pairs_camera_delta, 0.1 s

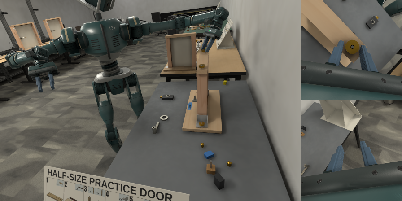R -461 -57 793, 38 83 -41, -92 29 -26, 38. L 328 -308 1084, -36 88 32, -30 -43 85, 37. Base. Camera 1378, -14 -87 -48

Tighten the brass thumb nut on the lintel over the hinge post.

R: position x=+0 y=+0 z=+0 | L: position x=-1 y=-2 z=+1 rotation rx=-2.8 ry=-16.9 rz=-9.3 grip=+7 | base forward=+0 left=+0 turn_left=+0.0
